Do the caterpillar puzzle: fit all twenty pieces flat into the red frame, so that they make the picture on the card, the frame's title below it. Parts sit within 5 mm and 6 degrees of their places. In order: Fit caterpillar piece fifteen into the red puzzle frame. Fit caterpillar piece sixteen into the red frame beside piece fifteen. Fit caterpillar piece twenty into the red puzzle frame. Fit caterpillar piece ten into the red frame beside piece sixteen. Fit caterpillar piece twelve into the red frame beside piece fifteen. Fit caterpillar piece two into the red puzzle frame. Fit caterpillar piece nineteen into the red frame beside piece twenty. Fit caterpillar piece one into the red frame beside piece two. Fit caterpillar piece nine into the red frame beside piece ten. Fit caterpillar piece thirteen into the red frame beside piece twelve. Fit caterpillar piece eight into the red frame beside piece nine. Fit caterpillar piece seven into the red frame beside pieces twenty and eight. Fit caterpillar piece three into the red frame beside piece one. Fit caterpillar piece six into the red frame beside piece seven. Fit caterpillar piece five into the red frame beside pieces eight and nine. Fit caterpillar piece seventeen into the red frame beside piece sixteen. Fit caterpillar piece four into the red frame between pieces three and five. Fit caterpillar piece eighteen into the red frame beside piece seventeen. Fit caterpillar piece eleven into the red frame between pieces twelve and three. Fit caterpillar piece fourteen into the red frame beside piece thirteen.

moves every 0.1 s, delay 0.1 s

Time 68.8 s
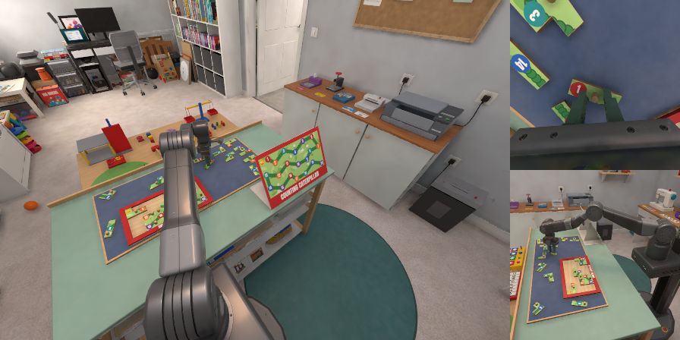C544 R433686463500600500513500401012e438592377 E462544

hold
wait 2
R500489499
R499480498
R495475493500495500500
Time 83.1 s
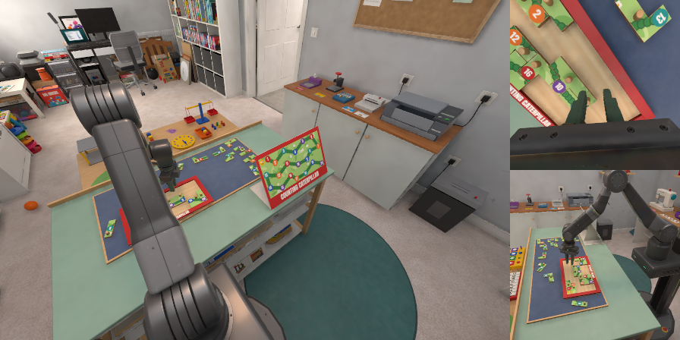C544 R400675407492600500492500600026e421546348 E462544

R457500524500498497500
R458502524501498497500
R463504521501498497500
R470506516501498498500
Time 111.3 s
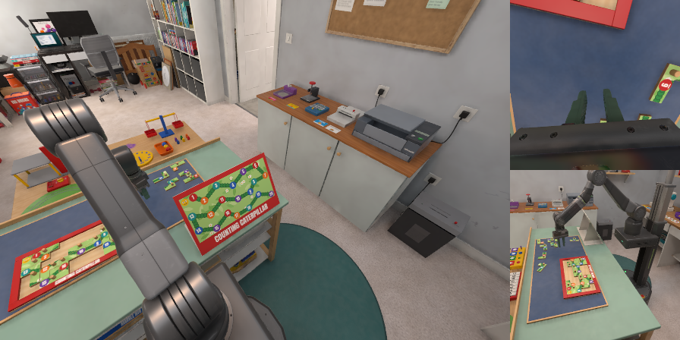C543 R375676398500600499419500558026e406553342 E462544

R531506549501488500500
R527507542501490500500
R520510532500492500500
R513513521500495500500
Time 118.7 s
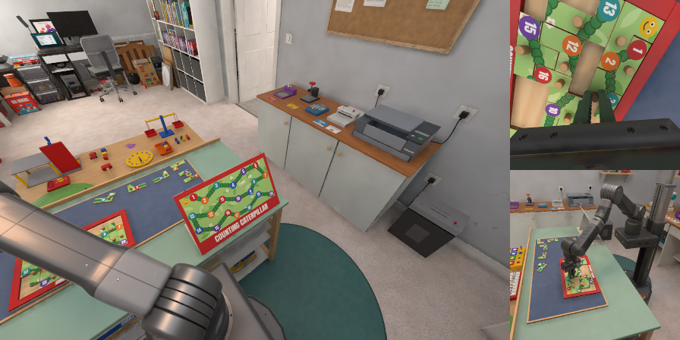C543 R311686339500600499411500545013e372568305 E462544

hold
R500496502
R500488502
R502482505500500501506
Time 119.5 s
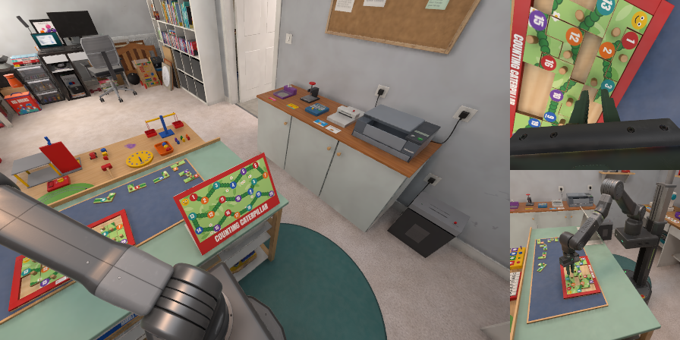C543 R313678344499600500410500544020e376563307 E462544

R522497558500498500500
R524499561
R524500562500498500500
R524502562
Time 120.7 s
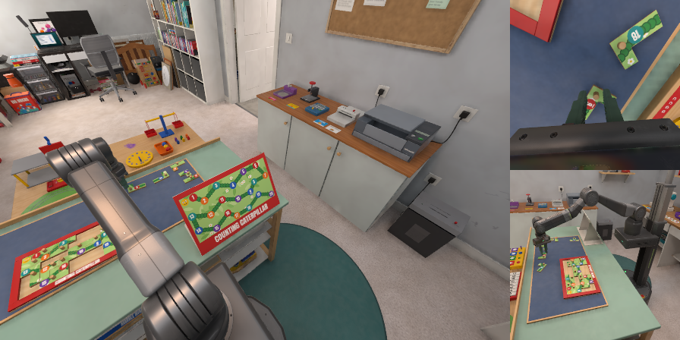C543 R340678413500600499407500538025e390582346 E462544

R502507506
hold
hold
hold
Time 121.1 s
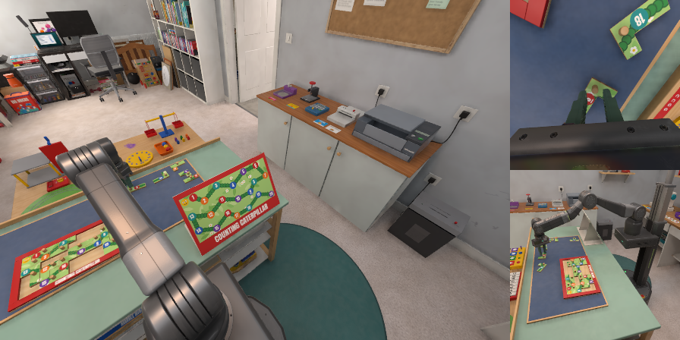C543 R341681416500600500407500538025e390585349 E462544

hold
hold
R500502501
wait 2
R500506501
R500511501
R500515501
R500515501
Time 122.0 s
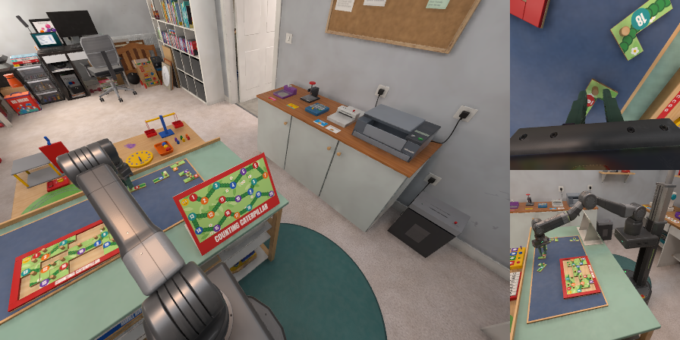C543 R341683416500600500407500538025e390587349 E462544

R500512501
R500508502
R500505501
hold
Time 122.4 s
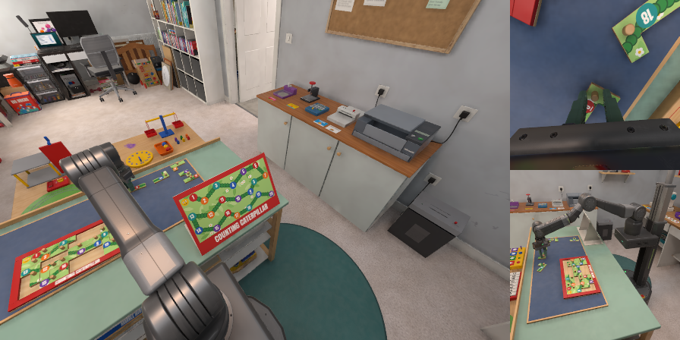C543 R341687416500600500407500538025e390590349 E462544

R500502501
R500502502500500500475
hold
R500502501
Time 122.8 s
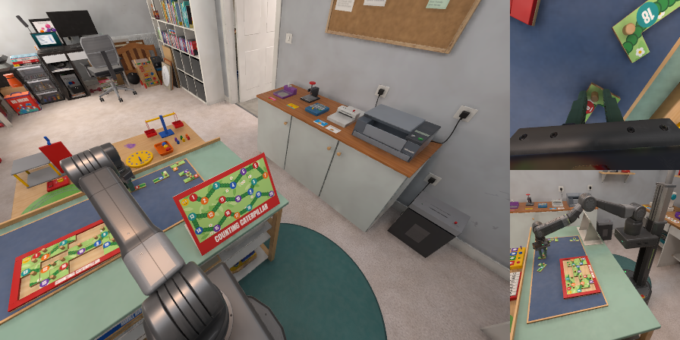C543 R341687416500600500407500538024e389590349 E462544

hold
hold
hold
R500492501
R500483501500501500500
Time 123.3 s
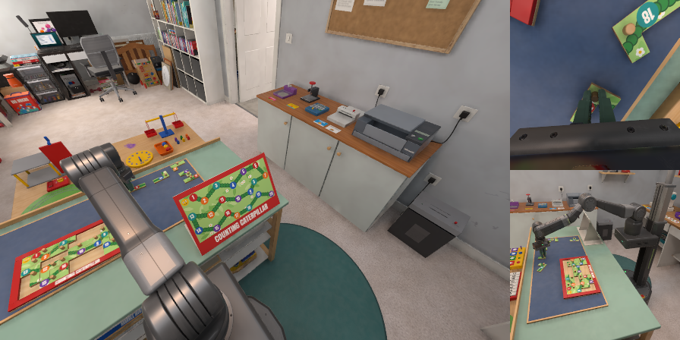C543 R341687416500600500407500538011e389590349 E462544

R501478499500505500500
R501480495500511500500
R501484490500522500500
R502490485500532500500
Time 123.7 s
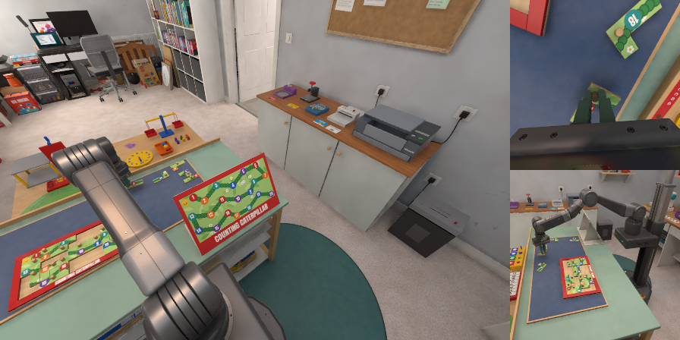C543 R341678414500600500413500549011e391583348 E462544

R502495482499539500500
R502498480499544500500
R503500479499546500500
R503500479500546500500
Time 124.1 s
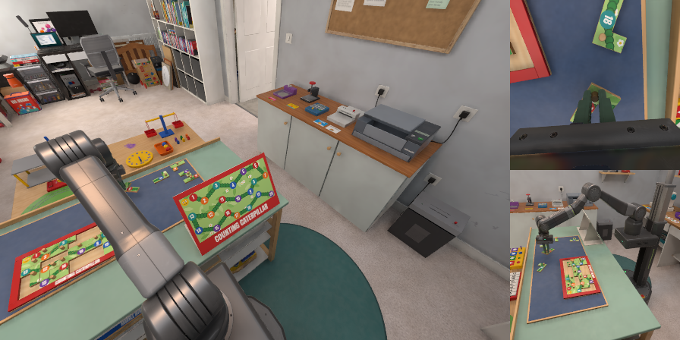C543 R342675406500600500456500590011e391573343 E462544

R503500479500547499500
R503501479499547499500
R502502479499546500500
R502502479500546500500
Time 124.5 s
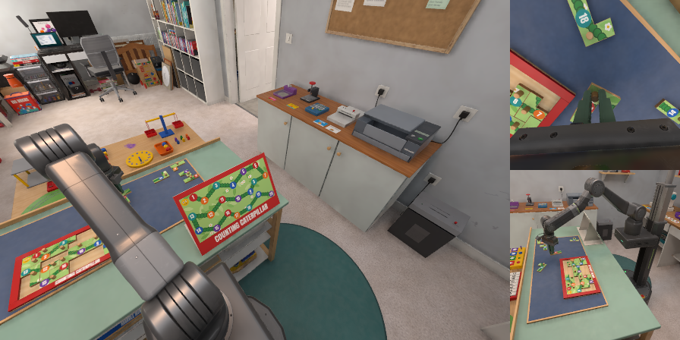C543 R343675396500600500524500597011e391566338 E462544

R503502478500546500500
R503501478500546500500
R503502479499547500500
R502503479499547500500
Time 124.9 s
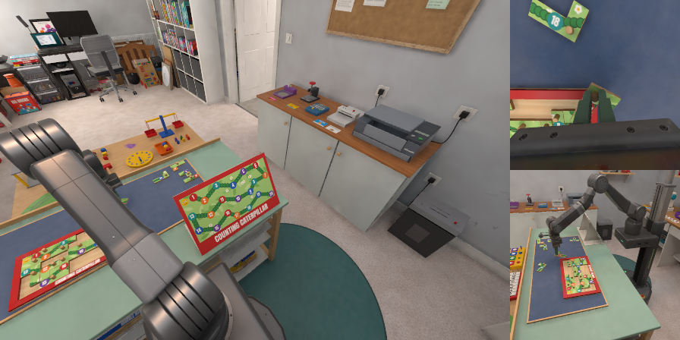C543 R345675387500600500580500560011e391560333 E462544

R502504479500546500500
R503504479500545500500
R503505482500540501500
R502507486500533500500
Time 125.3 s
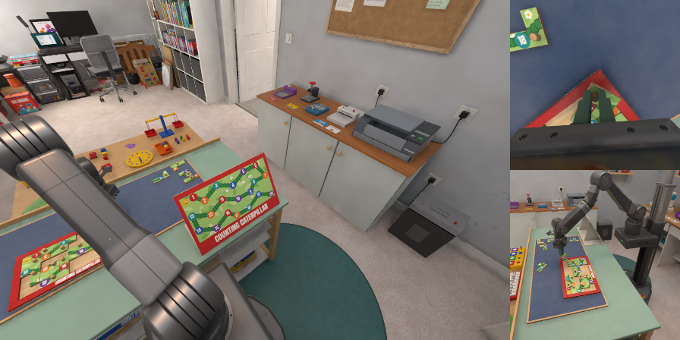C543 R346676377500600500600500497011e391556329 E462544

R501509491499523500500
R500511495499514500500
R501513498500506500500
R501514500
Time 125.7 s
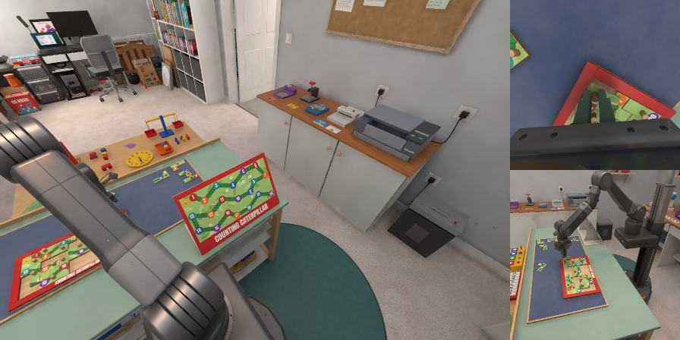C543 R346680373500600500594500467011e389556327 E462544

R500511501
R500507501
hold
R500502501
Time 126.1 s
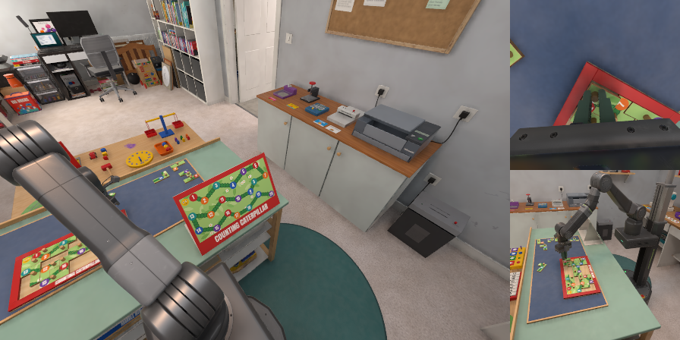C543 R346683373500600500594500467011e388558327 E462544

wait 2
R500504501
R500506502
R500507502500501500500
R501508501
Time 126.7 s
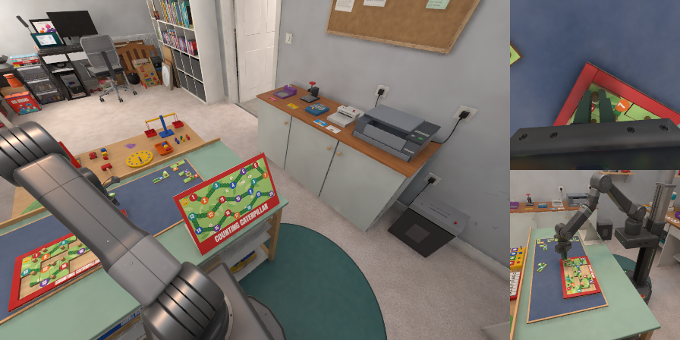C543 R346684373500600500594500467011e388558328 E462544

R501507501
R500506501
hold
hold
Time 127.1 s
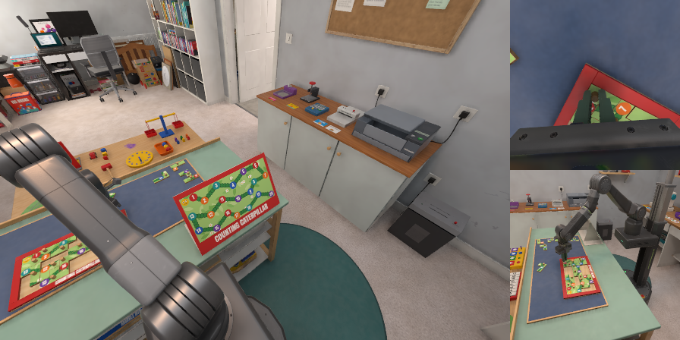C543 R346686373500600500594500466011e387560328 E462544

R500502501500500500510
R500502501500500500509
hold
hold
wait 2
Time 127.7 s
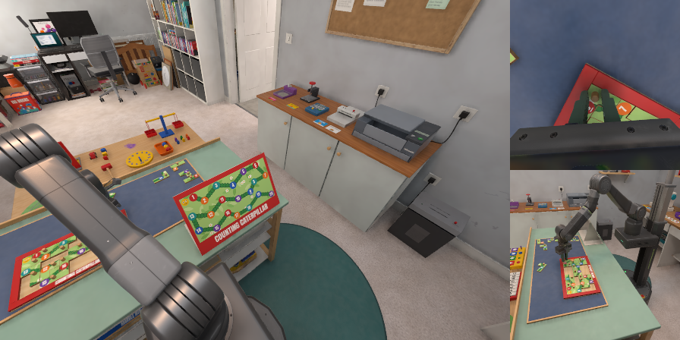C543 R346686373500600501594500466020e387560328 E462544

R500500501
R500493501
R501485502500500500506
R505482507500499500500
R511483513499498500500
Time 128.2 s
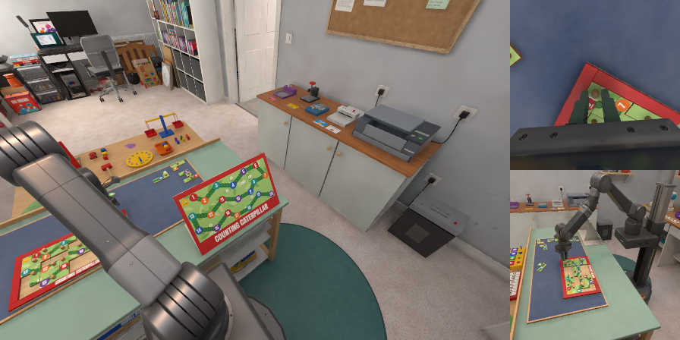C543 R346682373500600501594500466020e389558327 E462544

R520488525499497500500
R529493536500496500500
R536496543500495500500
R540498547500495500500
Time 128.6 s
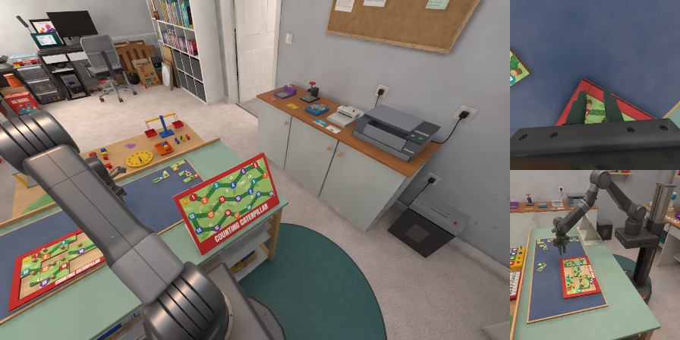C543 R354676383500600500596500471026e395554332 E462544

R542500549500495500500
R541501550500494500500
R541501549500494499500
R541502549500494499500
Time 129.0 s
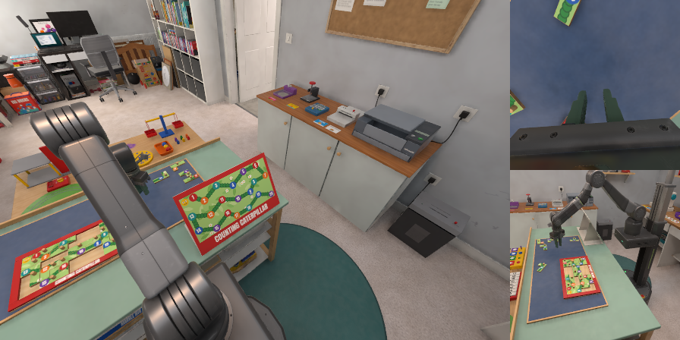C543 R374675405499600500598501480026e407557347 E462544

R542503549500494500500
R542503550500494500500
R542504549500495500500
R540506548500495500500
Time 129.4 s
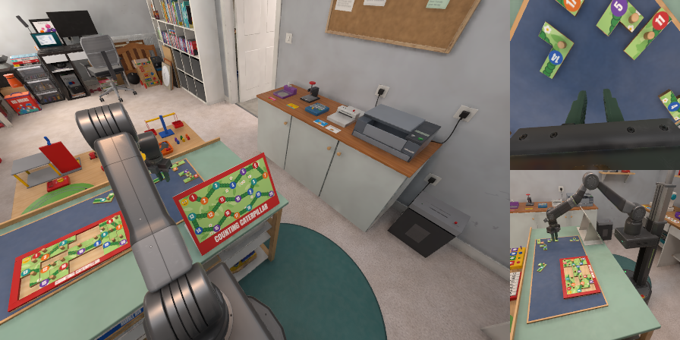C543 R389676423500600500599500488026e415562356 E462544

R535507542500495500500
R529509534500496499500
R520511524501497499500
R512514515
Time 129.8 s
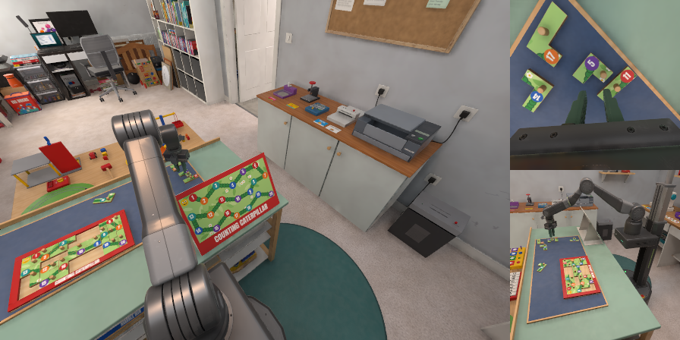C543 R406678442500600499600500495026e424573367 E462544

R505510508
R501505503500500500500
hold
hold
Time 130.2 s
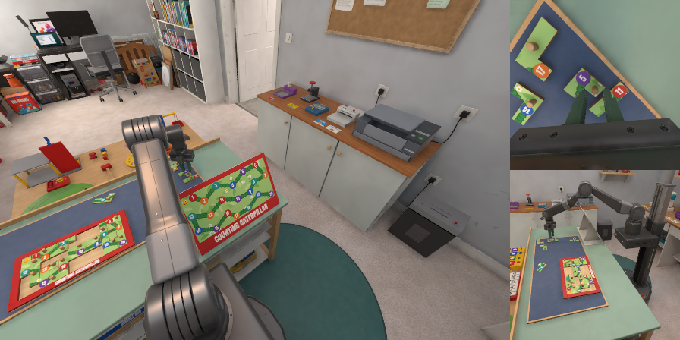C543 R408681444500600500600500496026e424575368 E462544

R500506502
R500511502
R501515501
R500515501
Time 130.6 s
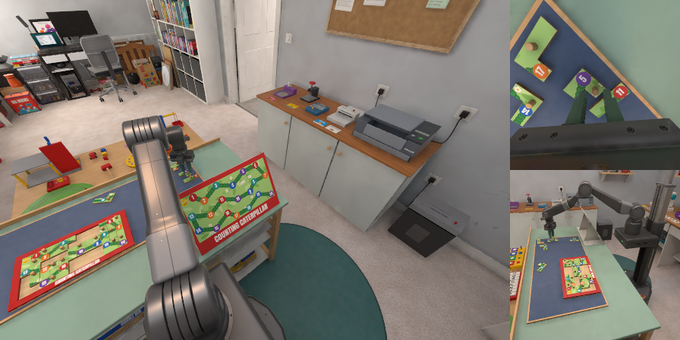C543 R408683445500600500600500496026e424577369 E462544

R500513501
R500509501
hold
hold
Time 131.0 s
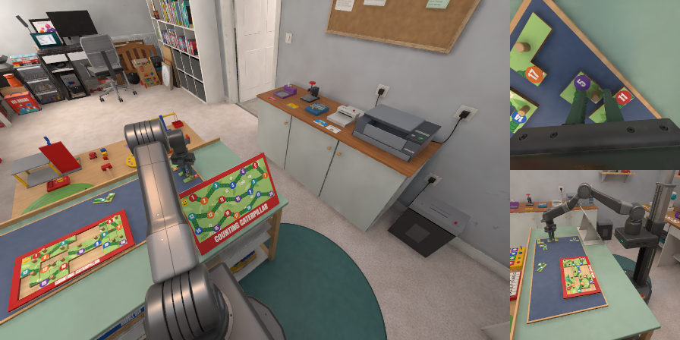C543 R408687444500600500600500496026e424579370 E462544

R500502502500500500475
hold
hold
hold
hold
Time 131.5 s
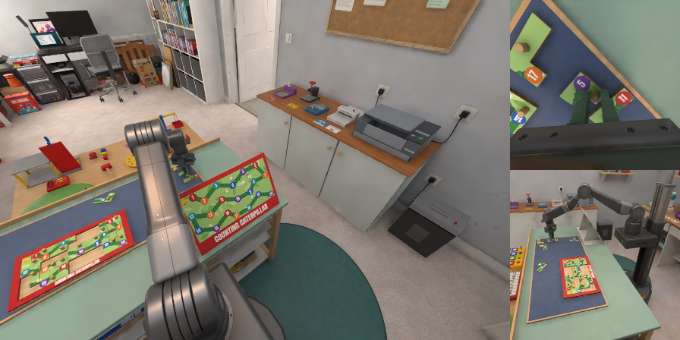C543 R408687445500600500600500496011e424580370 E462544

hold
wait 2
R500493501
R500484500
R496478496
